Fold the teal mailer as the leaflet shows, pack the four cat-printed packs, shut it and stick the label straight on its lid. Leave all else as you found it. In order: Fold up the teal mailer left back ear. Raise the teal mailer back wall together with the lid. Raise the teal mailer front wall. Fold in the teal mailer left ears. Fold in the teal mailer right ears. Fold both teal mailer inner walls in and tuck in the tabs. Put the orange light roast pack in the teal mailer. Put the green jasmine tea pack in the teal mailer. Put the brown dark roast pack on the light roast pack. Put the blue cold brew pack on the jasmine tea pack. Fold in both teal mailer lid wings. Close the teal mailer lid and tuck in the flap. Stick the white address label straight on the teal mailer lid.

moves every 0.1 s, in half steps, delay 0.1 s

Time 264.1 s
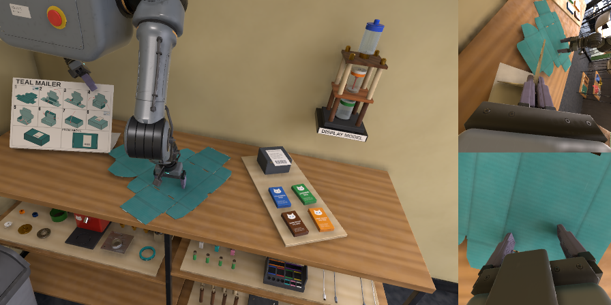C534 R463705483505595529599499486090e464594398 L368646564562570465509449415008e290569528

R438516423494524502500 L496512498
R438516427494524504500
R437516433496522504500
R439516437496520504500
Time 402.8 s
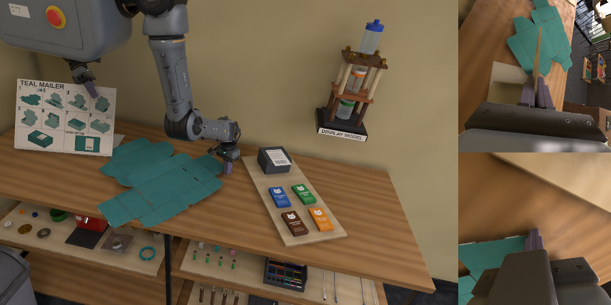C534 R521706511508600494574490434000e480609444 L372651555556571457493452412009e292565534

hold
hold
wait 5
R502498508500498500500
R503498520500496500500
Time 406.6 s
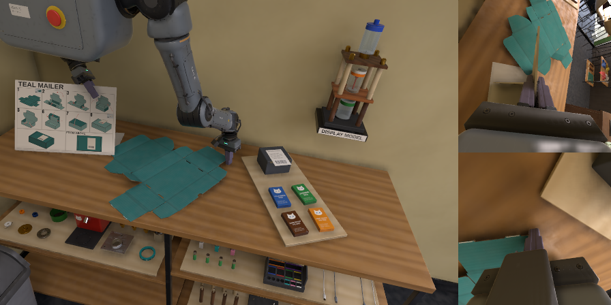C534 R523706531509599494583489445000e487607462 L371651556558571460495454411010e291565533

R490500530502494502500
R491500520502494502500
hold
hold
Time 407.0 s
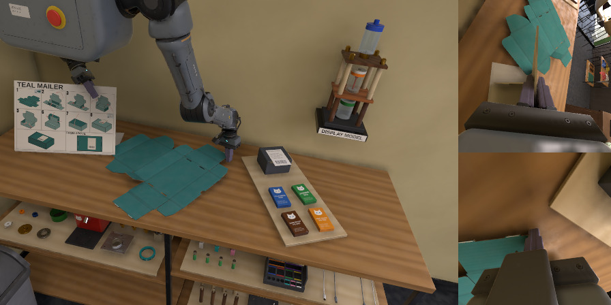C534 R523706535510599495585489448000e488606466 L371651556558571460495455411011e291565533

hold
hold
hold
R489502509500496502500
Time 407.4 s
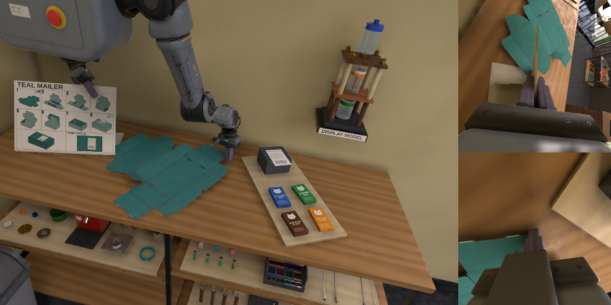C534 R523706536510599495585489448000e488606467 L371651556558571460495455411011e291565533

R489502519500494502500
R489500527500494502500
R488500531500494502500
R486500531502492500500
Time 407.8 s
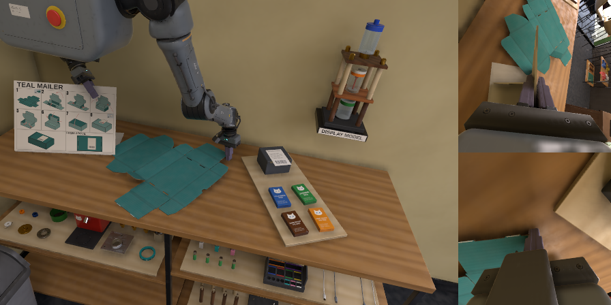C534 R523706539510599495586489450000e488605470 L371651556558571460495455411011e291565533

R486500529502492500500
R485500519
hold
R486500505
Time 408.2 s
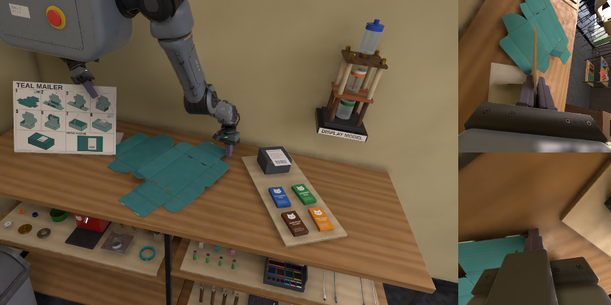C534 R523706544511599495587488453000e489603475 L371651556558571460495454411012e290565533

hold
hold
hold
hold
hold
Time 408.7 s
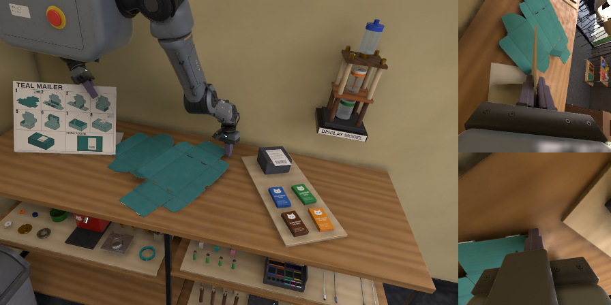C534 R522706544511599496588489453000e489603475 L371651556558571460495454411011e291565533

hold
hold
hold
hold
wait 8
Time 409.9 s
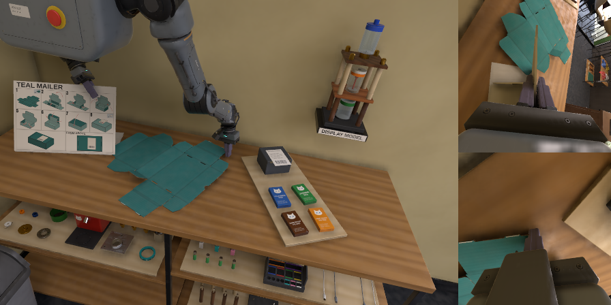C534 R522706545510599496588489453000e489603475 L371651557558571460495454411011e291565533

hold
hold
hold
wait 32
R492502500500496502500
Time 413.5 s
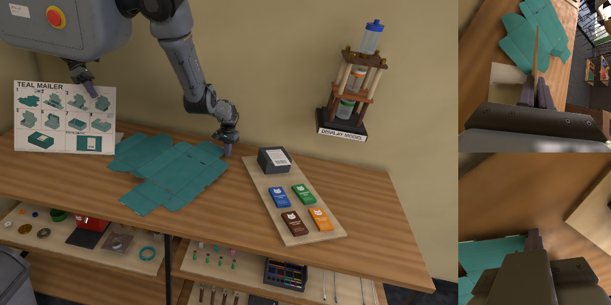C534 R522706545510599496588489453000e489603475 L371651557558571460495454411011e291565533

R490504505
R488502507
R486500509500496502500
R486502507
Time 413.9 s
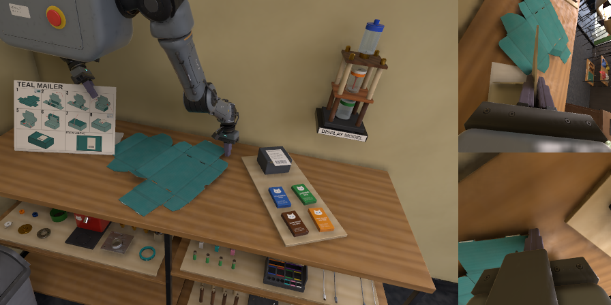C534 R521706546510599496588489454000e489602477 L371651557558571460495454411011e291565533

hold
hold
hold
hold
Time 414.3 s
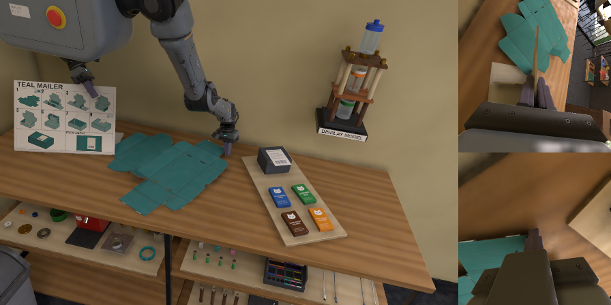C534 R521706547510599496589489455000e489602478 L371651557558571460495454411011e291565533

hold
hold
hold
hold
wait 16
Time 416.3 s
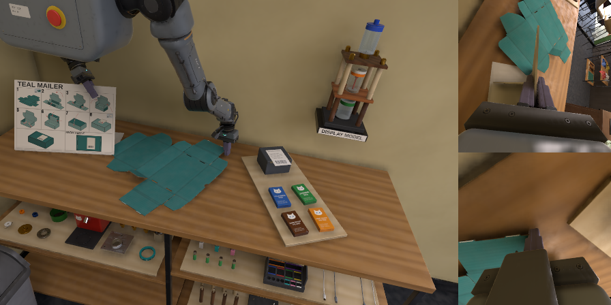C534 R521706547510599496589490455000e489602478 L370651557557571460494454411010e291565533

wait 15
R490502497
R488502501498496502500
R488504505
R486504507
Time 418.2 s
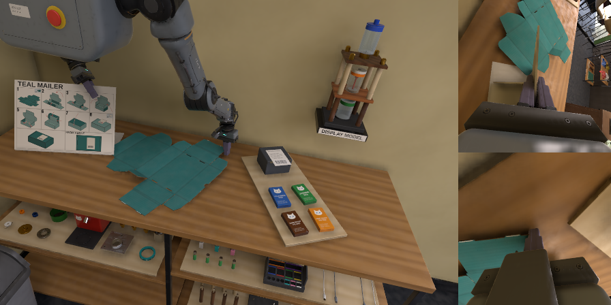C534 R520706548510599496589489456000e489602479 L370651557557571460494454411010e291565533

hold
hold
hold
hold
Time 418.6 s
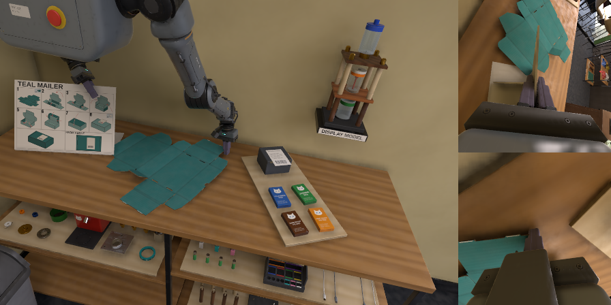C534 R520706549510599496589489456000e489601480 L370651557557571460494454411010e291565533

hold
hold
hold
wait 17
R488502497500496500500
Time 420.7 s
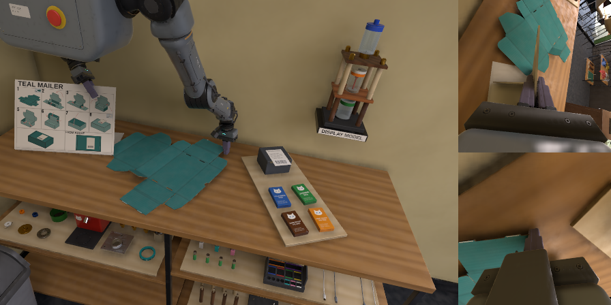C534 R520706549510599496589490456000e489601481 L370651557557571459494454411010e291565533

R486502501
R484504503
R484504505500496502500
hold
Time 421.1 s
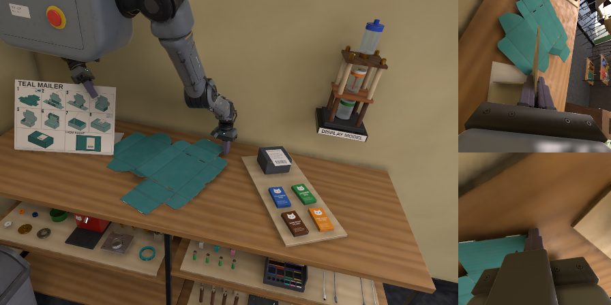C534 R520706550511599496589489457000e489601481 L370651557557571459494454411010e291565533

hold
R484504497
R484504497498498504500
hold
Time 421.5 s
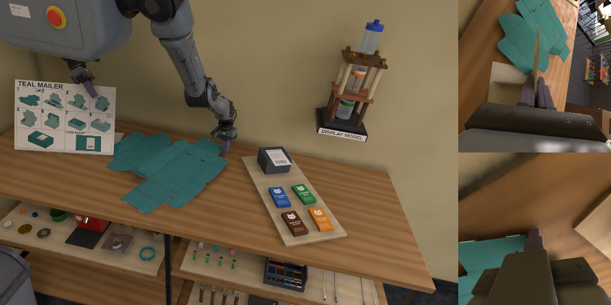C534 R519706551511599497590489457000e488600482 L370651557557572459494454411010e291565533

hold
hold
hold
hold
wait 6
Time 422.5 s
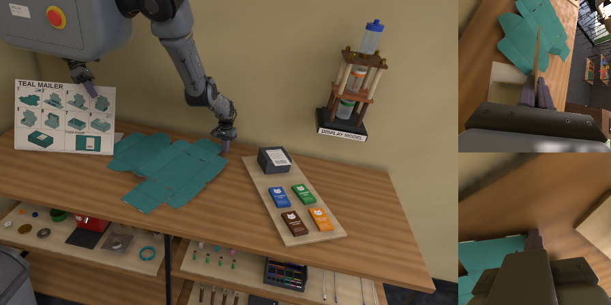C534 R519706552510599496590489457000e488600483 L370651557557572459494454411010e291565533

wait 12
R490504491
hold
hold
hold
R488504495
R488504499
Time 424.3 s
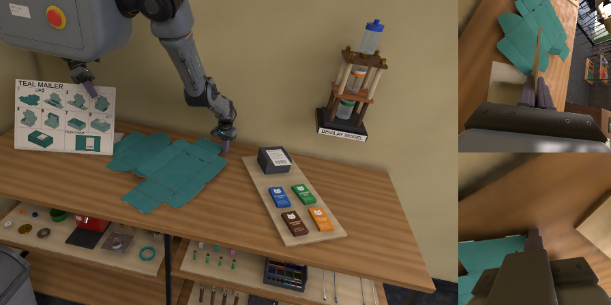C534 R519706552510599496590489457000e488600482 L370651557557572459494454411009e292565534

R486504503500496502500
R484504503
hold
R486504499
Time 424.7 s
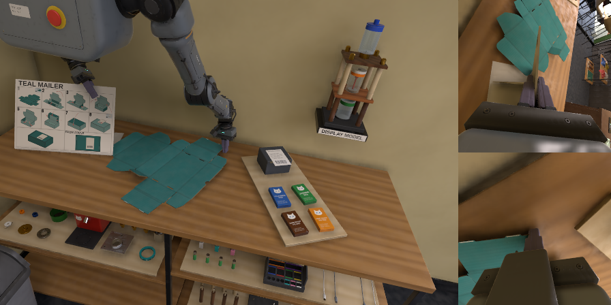C534 R518706553510599497590489458000e488600484 L370651557557572459494454411009e292565534

hold
R486504495
hold
hold
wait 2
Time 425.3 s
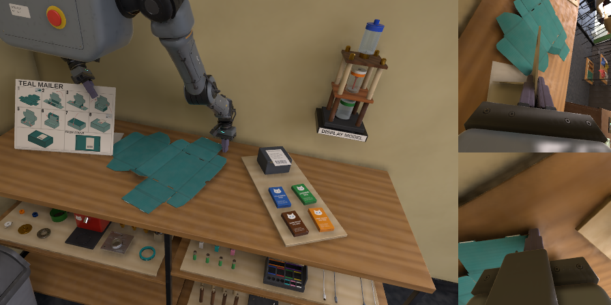C534 R518706553510599497590490458000e488599484 L370651557556571459494454412009e292565534

hold
hold
hold
hold
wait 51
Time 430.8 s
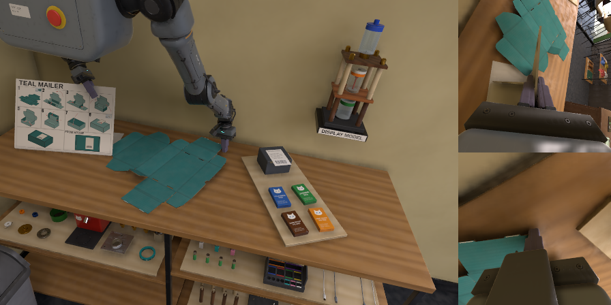C534 R518706553510599497590490458000e488599484 L370651556556572458493454412009e292565534

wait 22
R488504495498496502500
R488504499
R486504503
R484504503
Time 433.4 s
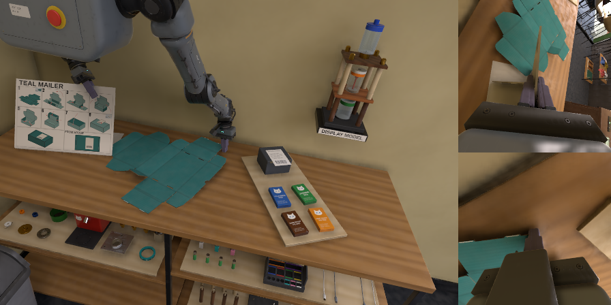C534 R518706554510599496590489459000e488599485 L370651556556572458493453412009e292565534

R486504501500496502500
R486504499
hold
hold
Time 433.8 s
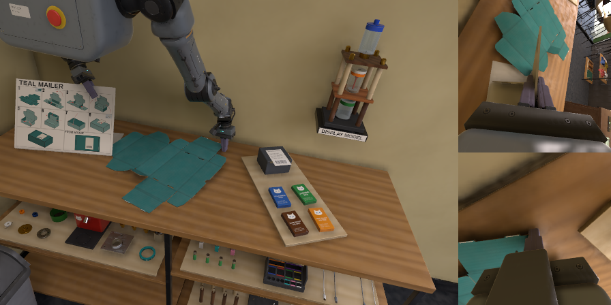C534 R517706555510599497591489459000e488598487 L370651556556571458493453412009e292565534

hold
hold
hold
hold
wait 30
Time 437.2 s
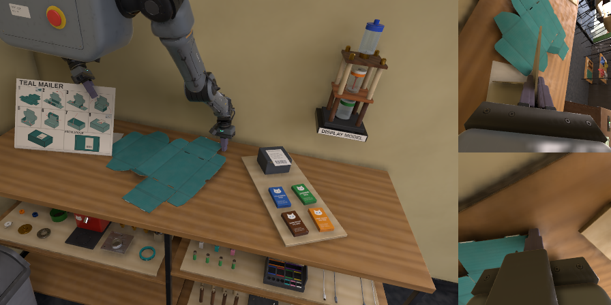C534 R517706556510599497591490459000e488598487 L370651556556571458493453412009e292565534

hold
hold
hold
hold
hold
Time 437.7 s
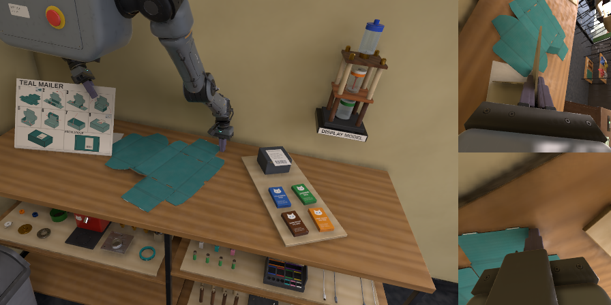C534 R515706555509600497591490460000e487598487 L370651556556571458493453412009e292565534

hold
hold
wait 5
R506486494 L509510488
R504472494 L504504492
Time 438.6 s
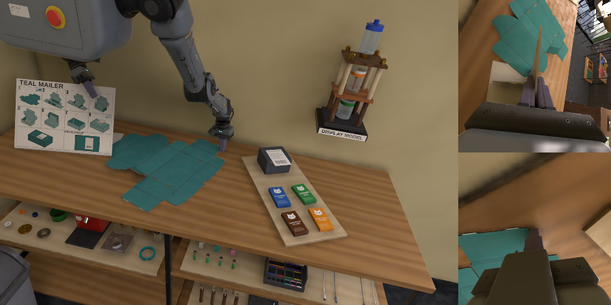C534 R515706555509600497591490460000e488598487 L370651556556571458493453412009e292565534

R486460499502502502500 L502500494
R463456510504504506500 L502498498
R441470521504504508500 L500496502496506492500
R426486528503504510500 L498496504497508490500
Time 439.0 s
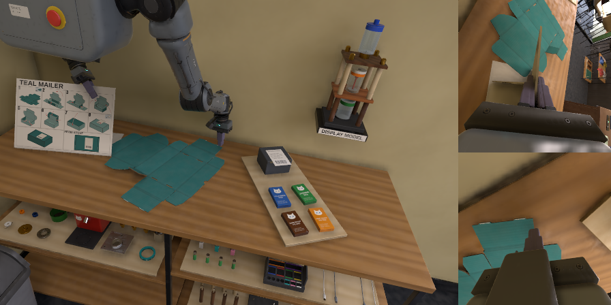C534 R510697556506600498591494458000e485603479 L370651556556571457493452412009e292565534

R420492532505504510500 L496498504499510490500
R422496528505506510500 L496498502500512492500
R422500528505506512500 L496498502500512492500
R422506530505504512500 L496498504498510492500
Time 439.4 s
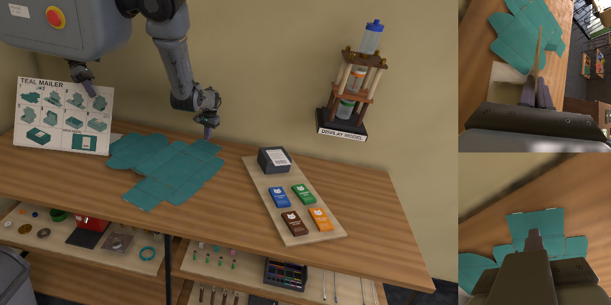C534 R493696562498600502589502455000e477604480 L369651557553571453488452413009e294564536

R422510530505504510500 L498498504498508492500e511492515
R424514528505506510500 L498498502500508492500
R441512523506504508500
R459508516504502506500
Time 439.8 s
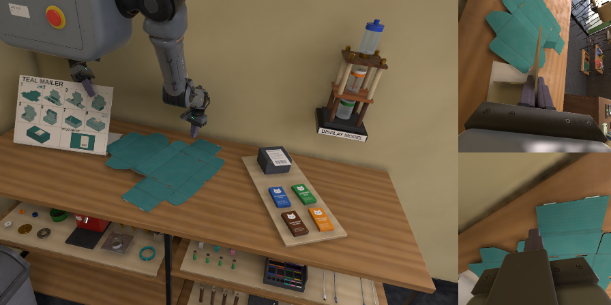C534 R476698568490599506587512452000e470603485 L367650557552570451484452414009e296563539

R480504507
hold
hold
hold
hold
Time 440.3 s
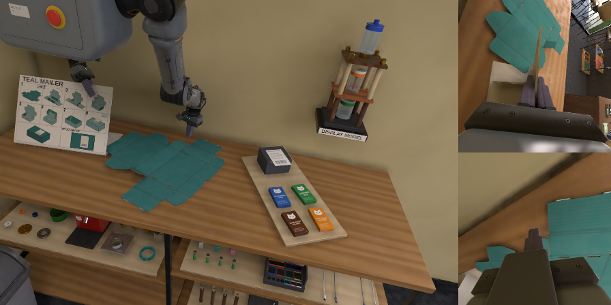C534 R472699570488599507586514451000e468602487 L368651557552570451484452414009e296563539

R506522498
R512542497
R510536497
R506520498
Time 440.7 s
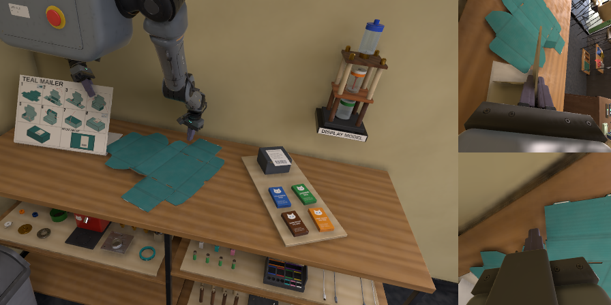C534 R474704569488599507586514451000e469600490 L368651557552571451484452414009e296563539

R508510494 L502500498498504492500
R517504489
R525500485500504500500
R529500481500508500500
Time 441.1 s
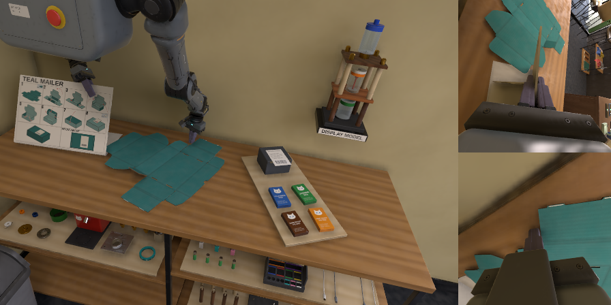C534 R476706568488599507586514451000e471599492 L368651557551570451484452414009e296563539

R537500478500512500500
R541502472500514500500
R546500468500516500500
R546500462500516500500
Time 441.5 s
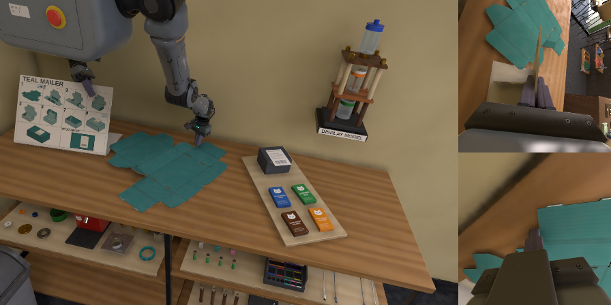C534 R484706562489599508581514443000e473602485 L368651557551571451484452414009e296563539

R548500458500518500500
R548502454500518500500
R546502454500518500500
R542500454500518500500
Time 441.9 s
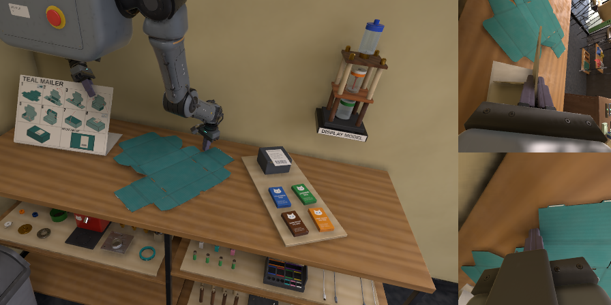C534 R495706553490599510572514432000e473606476 L368651557551571451484452414009e296563539

R536500456500516500500
R532500460500514500500
R526500465500512500500
R520500471500510500500
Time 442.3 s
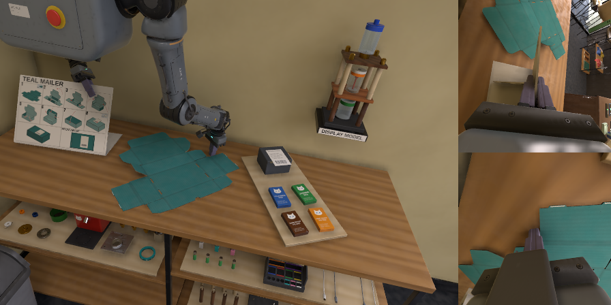C534 R503706544491599511564514424000e473608468 L368651557551571451484452414009e296563539

R511500485
hold
R500500502
hold
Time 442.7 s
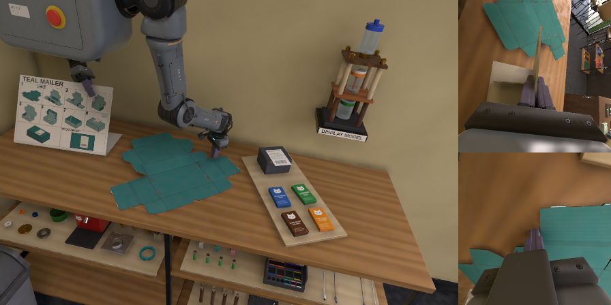C534 R505706541491599511561514422000e472609465 L368651557551570451484452414009e296563539

R502500498 L502500498498502492540
R509500488500504500500 L502500498498502492540
R515500475500510500500e501504478 L502498498498504492540
R520500461500512500500 L500498498498504492540
R524500455500514500500 L500500498498502494540
